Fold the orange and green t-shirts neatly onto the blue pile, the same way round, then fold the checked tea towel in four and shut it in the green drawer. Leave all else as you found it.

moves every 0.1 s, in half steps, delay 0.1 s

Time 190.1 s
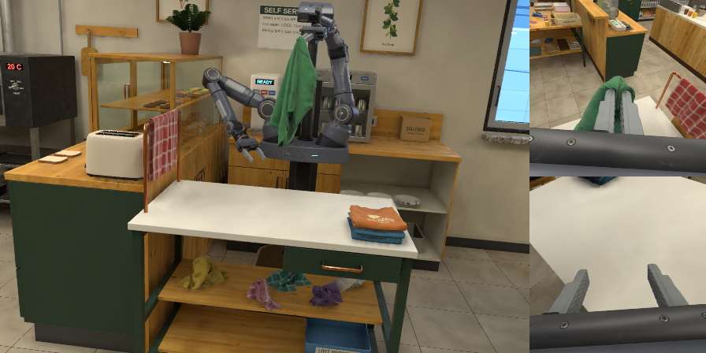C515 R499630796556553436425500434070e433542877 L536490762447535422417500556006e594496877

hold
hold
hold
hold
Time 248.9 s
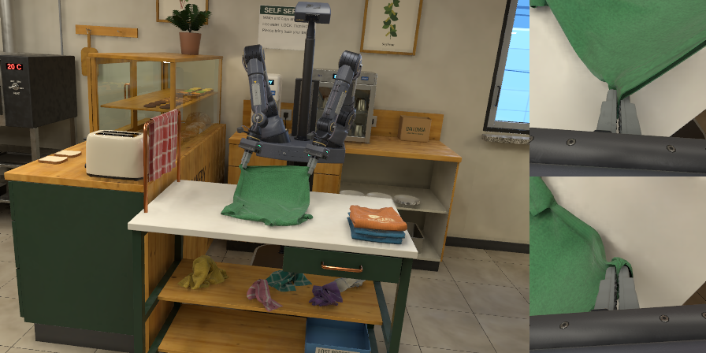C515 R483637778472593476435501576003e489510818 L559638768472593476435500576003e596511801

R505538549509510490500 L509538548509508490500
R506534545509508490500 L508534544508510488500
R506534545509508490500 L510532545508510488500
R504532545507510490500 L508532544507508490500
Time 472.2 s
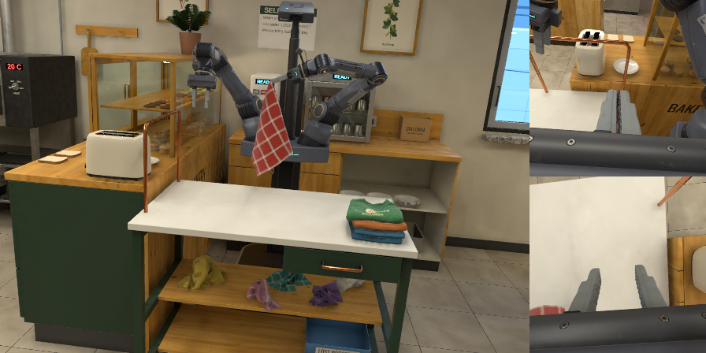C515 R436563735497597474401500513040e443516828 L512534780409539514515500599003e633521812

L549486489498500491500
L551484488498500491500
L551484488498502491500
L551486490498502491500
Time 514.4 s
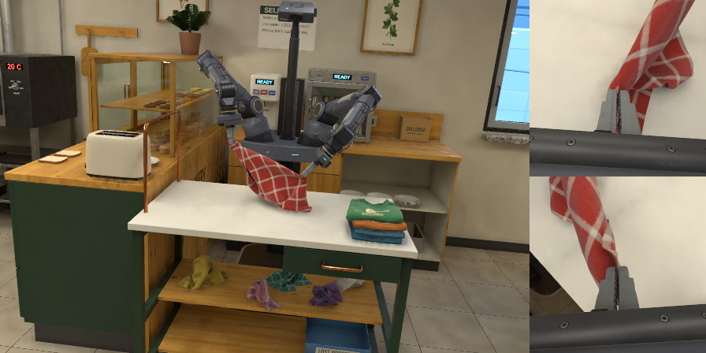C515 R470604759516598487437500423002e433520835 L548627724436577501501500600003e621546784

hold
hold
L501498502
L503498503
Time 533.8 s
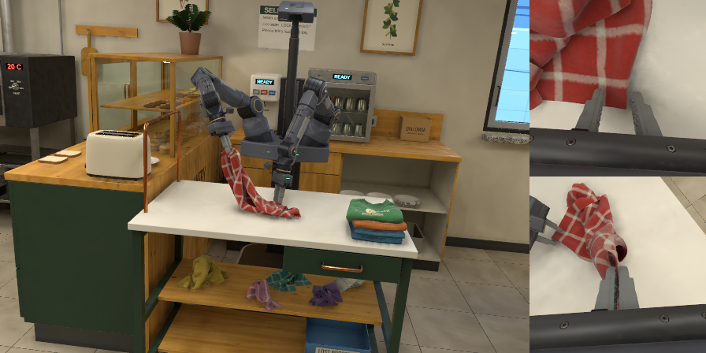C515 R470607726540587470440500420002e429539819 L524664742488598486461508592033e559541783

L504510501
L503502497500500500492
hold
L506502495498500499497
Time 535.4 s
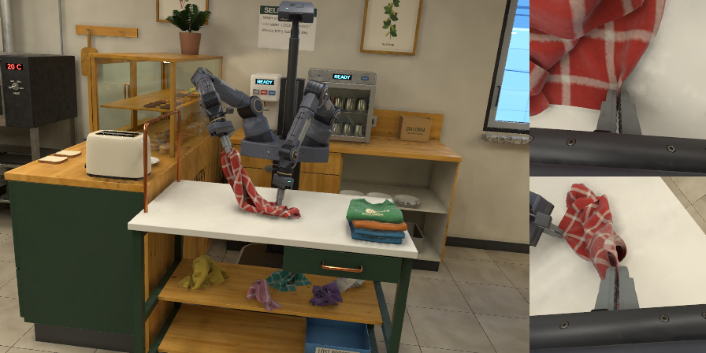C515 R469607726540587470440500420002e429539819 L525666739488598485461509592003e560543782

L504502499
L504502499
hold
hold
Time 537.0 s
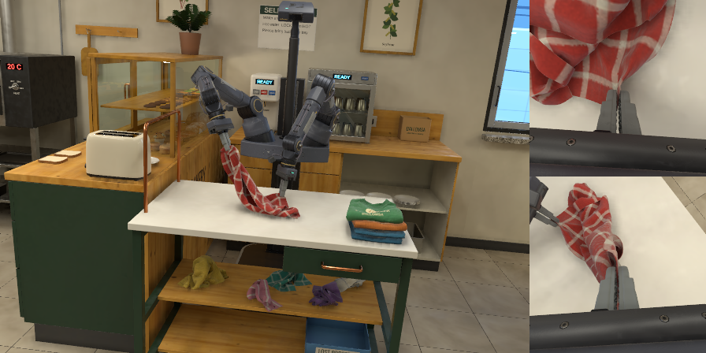C515 R469604727539588471440500420002e429538820 L527654737486598488466507594003e568536783

R496488507501502502500 L509454496502506501500
R498488508 L509454496502506501500
R498488508 L511452497502506501500
R494482513502498501500 L517446499501508502500
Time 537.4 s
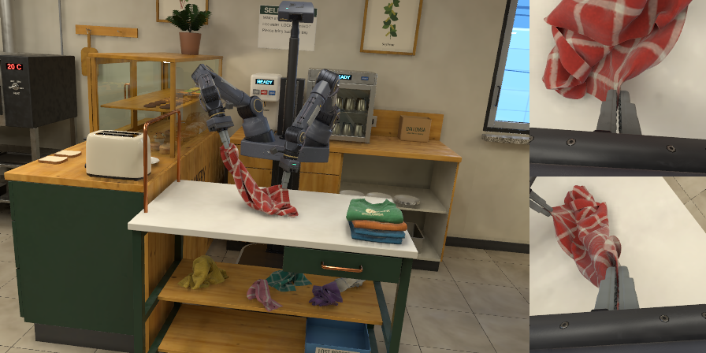C515 R468602729537588472440500420002e430536821 L529644736485598490471505595003e573531785

R492474521501496502500 L523442498501510504500
R491472523 L527440500501510504500
R489472524501496502500 L529438500501510504500
R487472523 L529438502503510505500
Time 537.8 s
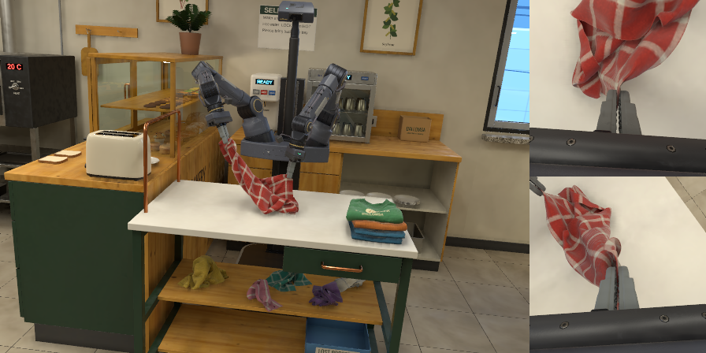C515 R465597732537589473441500419002e429533824 L534631736482598492477504597003e582525788

R490472522501498502500 L529438500503510505500
R491472524501496502500 L527438500501510504500
R489472524e496492515 L527438500501512504500
R487472523501498502500e496494515 L527438500503512503500
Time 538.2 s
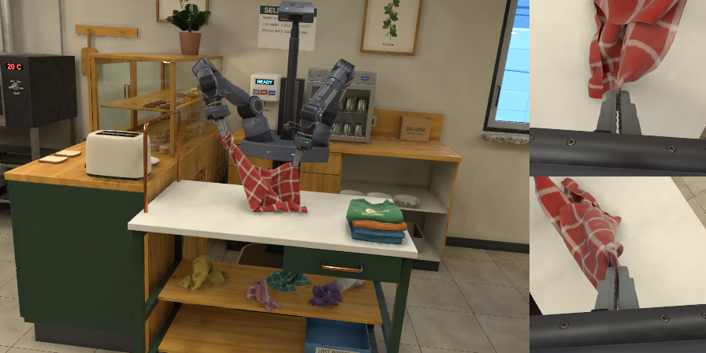C515 R462591738536590475444500417002e429528830 L541616735477597495486502599003e593518794

R490472522501496502500 L527440500503510503500
R490472522501496502500 L527440500501510504500
R489472524 L529440502501510504500
R491472531502496501500 L530442511501510504500
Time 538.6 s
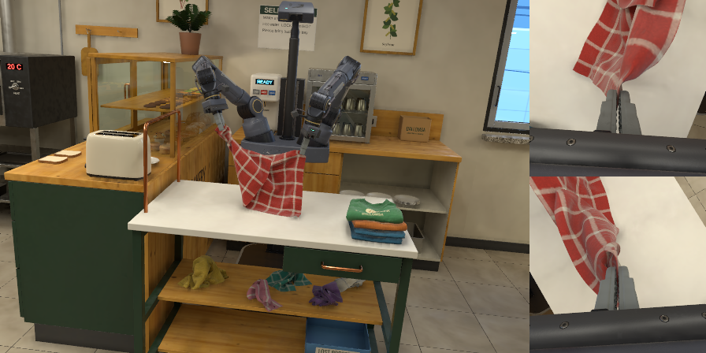C515 R460585742535591477445500416002e429526834 L547603735475597498494500600003e599515798

R489472537501494502500 L532444520500510506500
R489472537501496502500 L532448526500508506500
R489472538501496502500 L535446525501508504500
R489472538501494502500 L533446524501510504500
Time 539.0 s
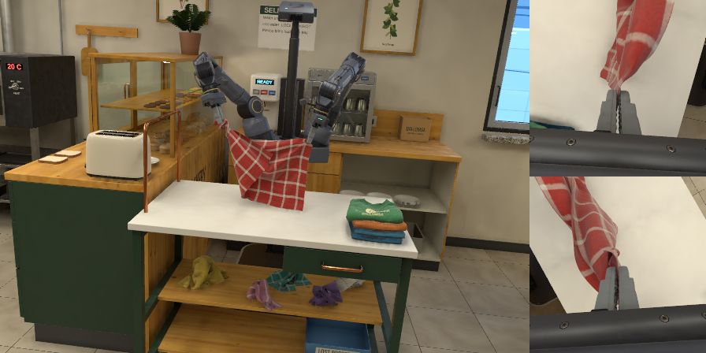C515 R458580749535591479448500415002e429522839 L553593738471596500500500600003e604512804

R489472538 L533446524500510506500
R491472539502496501500 L533448524500508506500
R489472538501494502500 L533446524501508504500
R487472538501494502500 L533444524501510504500
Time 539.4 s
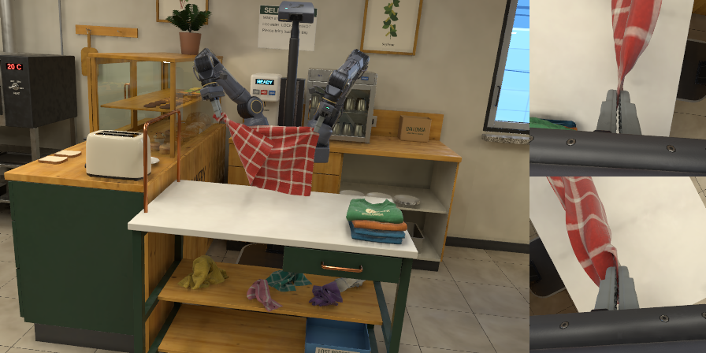C515 R455574757534592481451500413002e430518846 L560581743467594502507500600003e609508811

R489472538501496502500 L533446524501510504500
R489472538501496502500 L535448525500510506500
R489474537501494502500 L531450523500508506500
R493484523 L521468514
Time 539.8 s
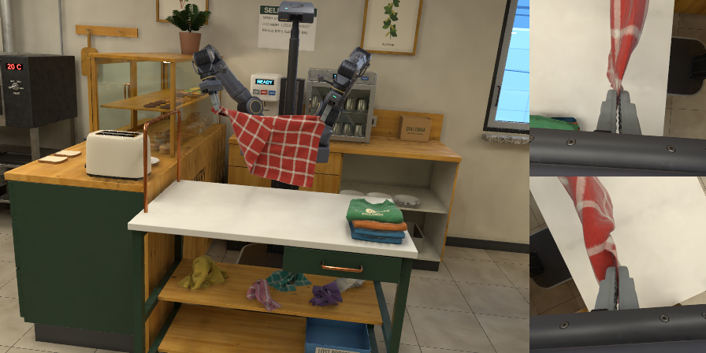C515 R453568765533593482454500411002e432513853 L567569748463593505514500599003e613505818

L507488504500502500500
L502500501
hold
hold
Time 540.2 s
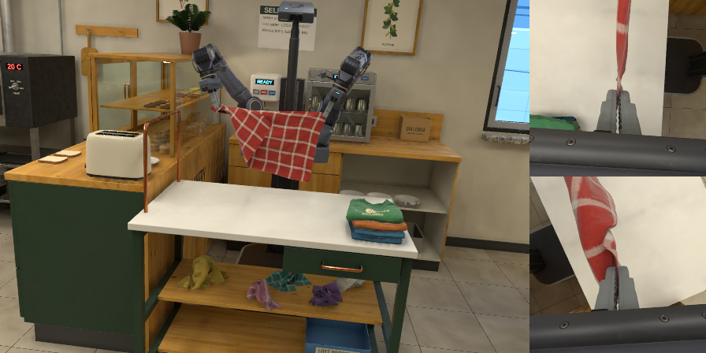C515 R452567767534593483455500411002e433512855 L568567749463593506515500599003e614505820

hold
hold
hold
hold
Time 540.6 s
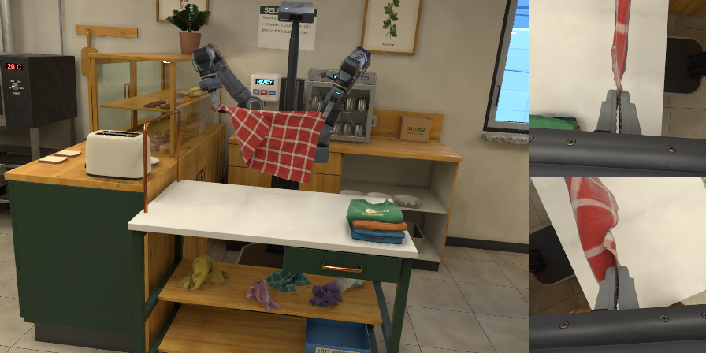C515 R452567767534593483455500411002e433512855 L568567749463593506516500599003e614505820

hold
hold
hold
hold
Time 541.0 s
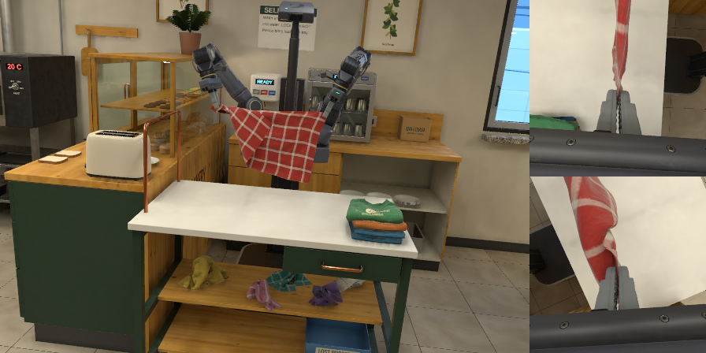C515 R452567767534593483455500411002e433512855 L568567749463593506516500599003e614505820

hold
hold
hold
hold
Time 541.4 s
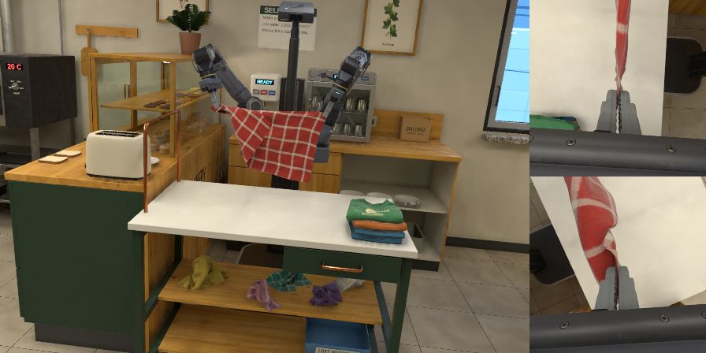C515 R452567767534593483455500411002e433512855 L568567749463593506516500599003e614505820

hold
hold
hold
hold
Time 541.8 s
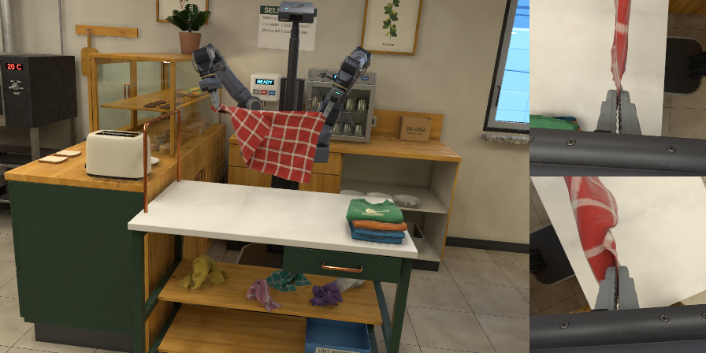C515 R452567767534593483455500411002e433512855 L568567749463593506516500599003e614505820

hold
hold
hold
hold
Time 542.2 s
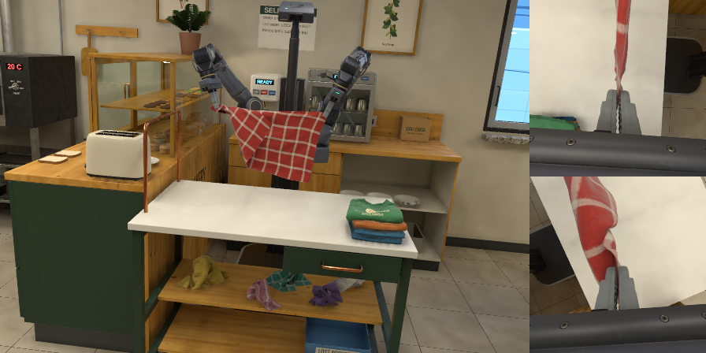C515 R452567767534593483455500411002e433512855 L568567749463593506516500599003e614505820

hold
hold
hold
hold
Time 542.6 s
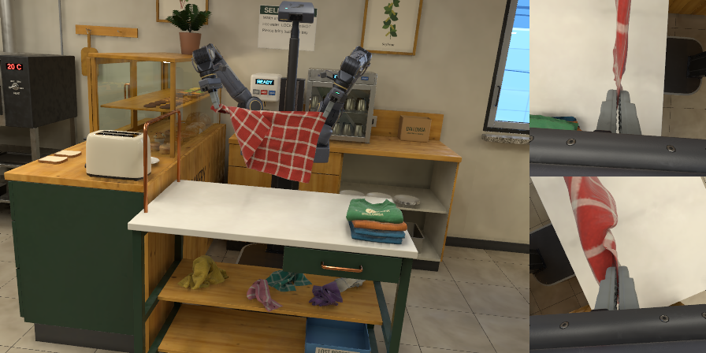C515 R452567767534593483455500411002e433512855 L568567749463593506516500599003e614505820

hold
hold
hold
R499496502506514500500 L504498499
R498496499513528499500 L504496499
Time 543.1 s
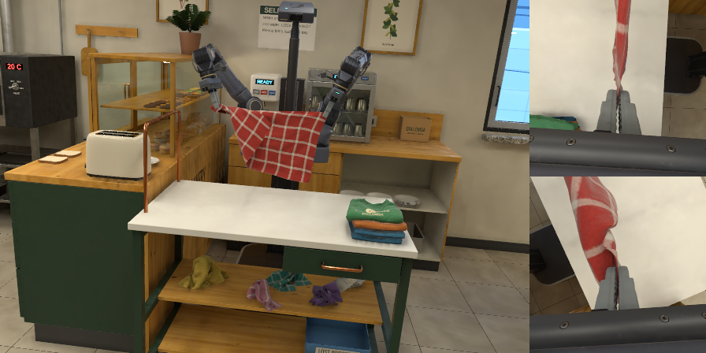C515 R452567767533593483454501411002e433512855 L568567749463593506516500599003e614505820

R499496498515532498500 L505496497
R499496498515532498500 L503496497
R498496499515532498500 L503496497
R498496499515532498500
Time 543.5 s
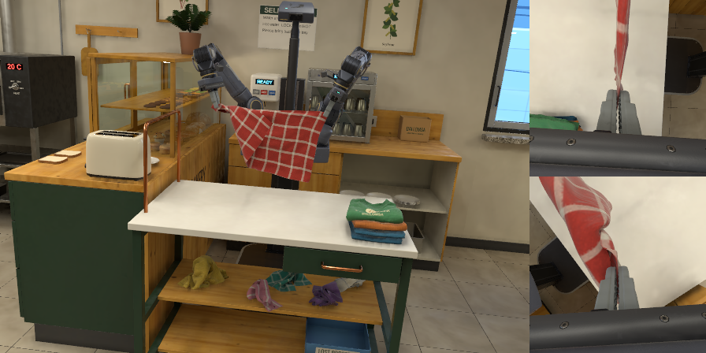C515 R452566766532594486435511425002e435512853 L568566748463593506516500599003e614505820

R501496498517534499500 L504496499
R499496498517534499500 L505496497
R498496499515532498500
R498496499515532498500e498506485 L502498499
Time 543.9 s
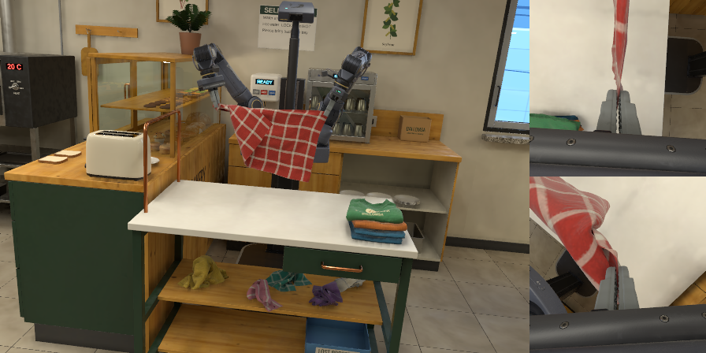C515 R452565765531595490419520445002e436511850 L569565747463593506516500599003e614505819

R498496499515532498500 L503496497
R499496498515532498500 L503496497
R499496498515534498500 L505496497
R498496499516534501500 L505496497
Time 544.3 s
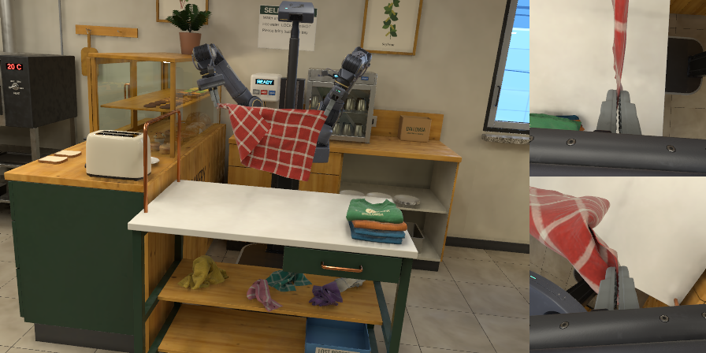C515 R452565765531595494410527467002e436512847 L569564747463593506516500599003e613505819

R498496499516534503500
R497496497514534502500 L504498499
R496496499514534502500 L505496497
R496496499515536504500 L505496497
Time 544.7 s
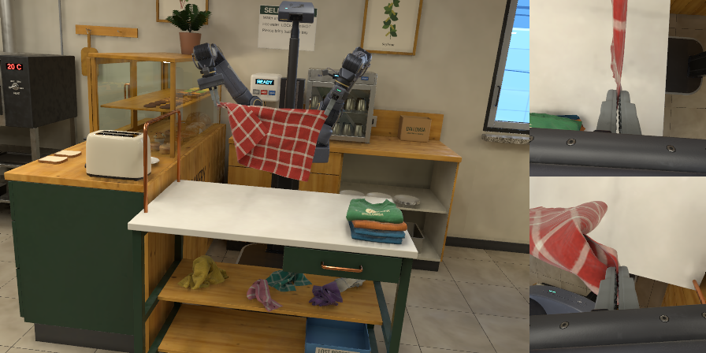C515 R452564764530595497405530496002e438512844 L569564746463593506516500599003e613505818

R496498499515536504500
R496498499515534504500 L507498498
R496496499515534504500 L507496498
R494496498513536506500 L507496498
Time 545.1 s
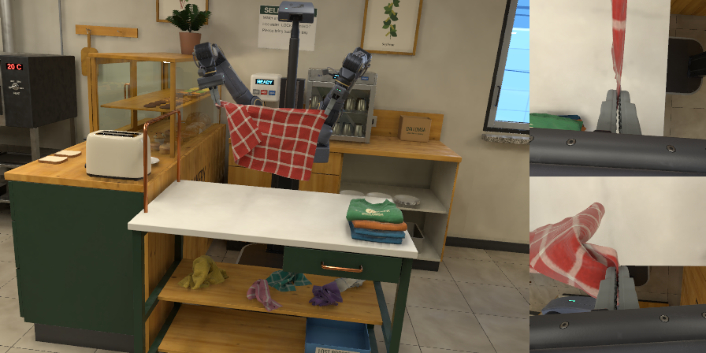C515 R452563763528596501406527520002e439512842 L569563745462592506516500599003e613506818

R494498500513536506500 L507496498
R494496500515536504500 L507496498
R494498500515536504500
R492498500515536506500 L509498496
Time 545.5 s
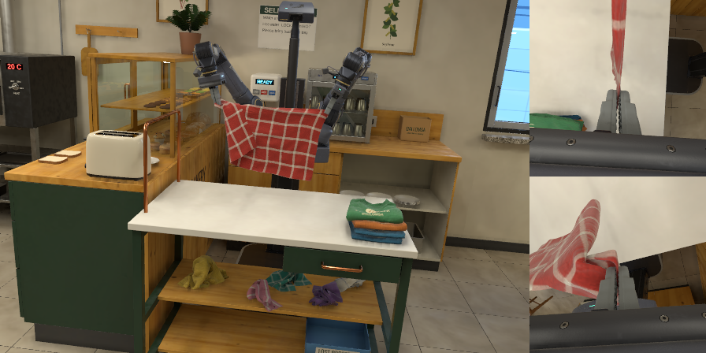C515 R452562763527596504414523545002e440512839 L569562745462592506516500599003e613506817

R492498500515536506500 L509496496
R492496500515536506500e501508482 L509496496
R490496499515538506500
R490498499515536506500 L511498497
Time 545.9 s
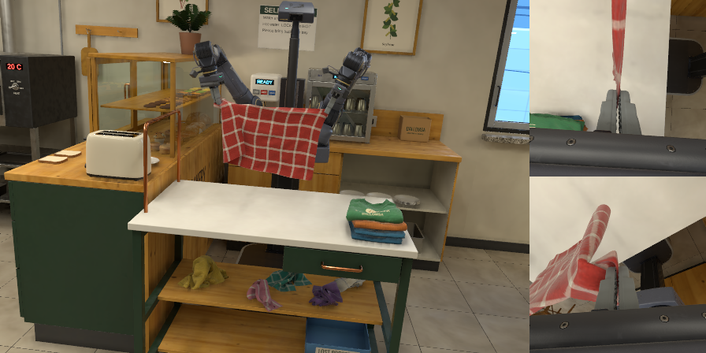C515 R453562762527596508427515567002e441513836 L569562744462592506516500599003e613506816

R491500502510522507500
R491500502505510506500
hold
R489500503
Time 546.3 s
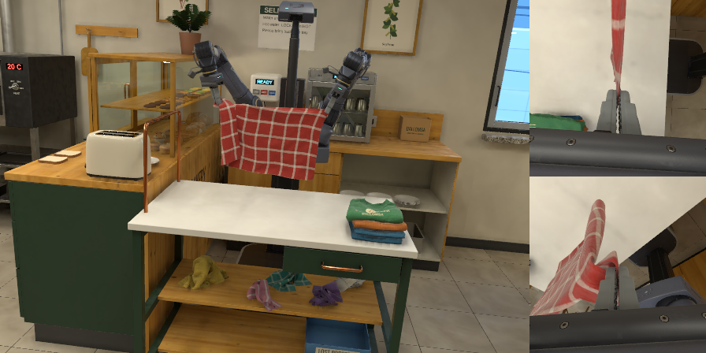C515 R453562762528596510436510576002e442514834 L569562744462592506516500599003e613506816

hold
hold
R494500500500512506500 L507500498
R502500494502524507500 L502500494
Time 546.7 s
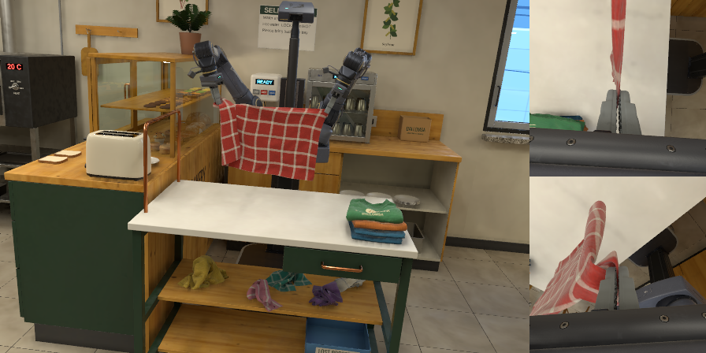C515 R453562762528596510437510577002e442514834 L569562744462592506516500599003e613506816

R507500490504532507500 L498500491
R510500486504536507500 L496500491
R510500488505538506500 L496500491
R504498493505538504500 L500500494
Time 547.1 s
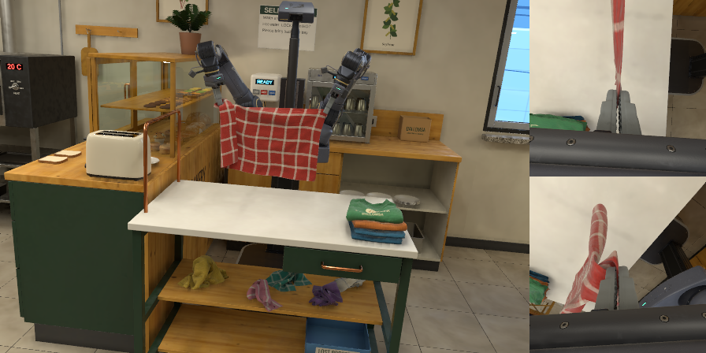C515 R455562759526596507456506590002e444513833 L567562742463593506516500599003e612507814

R502498494505538504500 L500500494
R500498494505538504500 L500498494
R502500494507538504500 L500498494
R502500492507540504500 L502500494
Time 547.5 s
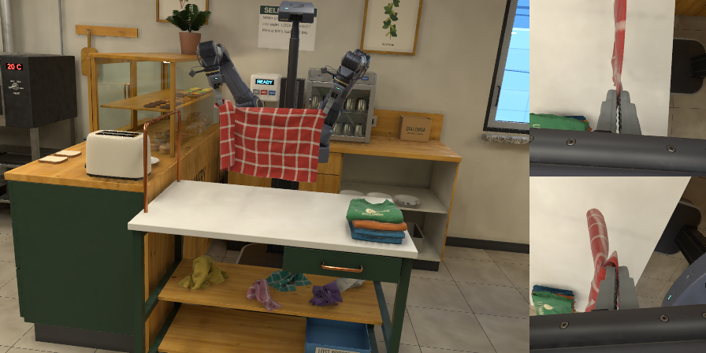C515 R455562757526597504482501598002e445512833 L567562740463593506515500599003e611508812

R502500492505538506500 L502500494
R502498494505536506500 L502498494
R501498496505536504500 L499498496
R502498494505538504500 L499498496
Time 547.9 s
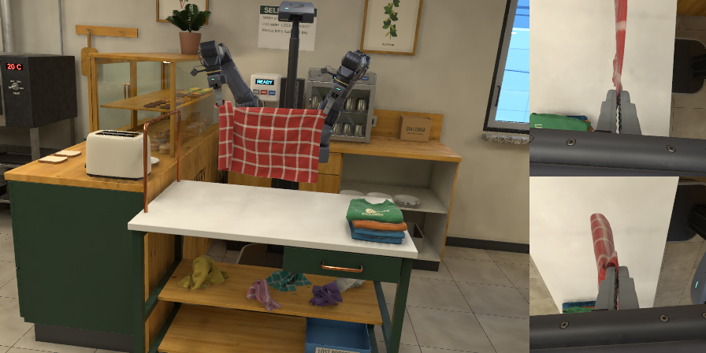C515 R456562755523597501514495599002e447511833 L567562738463593506515500599003e610509810

R502498494505538504500 L499498496
R502498494505536504500e502502494 L502498494
R502498494505538504500 L500498494
R502500494505538504500 L499500496
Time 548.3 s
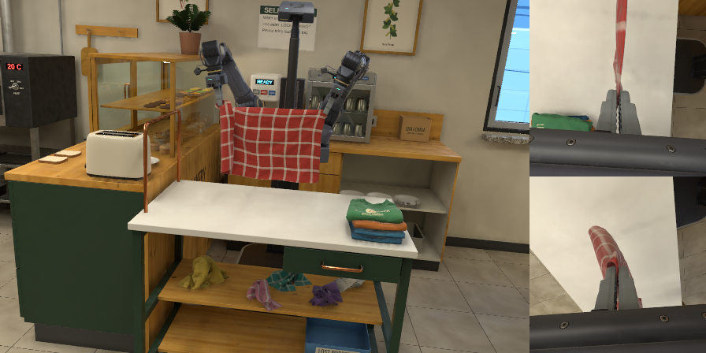C515 R456562753521598499538492592002e448510832 L567562736463593506515500599003e610509809

R502498494505536504500 L499500496
R501498496506536502500 L501498496
R502498494506538502500 L500498494
R502498494505536504500 L499498496
